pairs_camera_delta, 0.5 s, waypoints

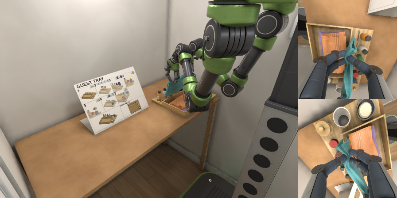R 280 -184 1314, 1 87 50, 43 45 -78, 1, tips 0 -8 141, 12 11 145, -12 10 145. L 156 -117 1206, 1 86 50, -69 -36 63, 0, tips 0 7 142, 12 -10 145, -12 -9 145. Base. Camera 677, -2 -87 -50

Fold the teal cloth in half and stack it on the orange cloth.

R: position x=-10 y=+24 z=+19 rotation rx=-0.1 ry=+0.0 rz=-0.3 grip=-1 thumb thumb_x=+0 thumb_y=+16 thumb_z=-8 index index_x=+0 index_y=-15 index_z=-7 middle middle_x=+0 middle_y=-15 middle_z=-7 | L: position x=+0 y=+31 z=+6 rotation rx=+2.2 ry=-1.0 rz=+1.4 thumb thumb_x=+0 thumb_y=-15 thumb_z=-8 index index_x=+0 index_y=+17 index_z=-8 middle middle_x=+0 middle_y=+17 middle_z=-8 | base forward=+0 left=+0 turn_left=+0.0
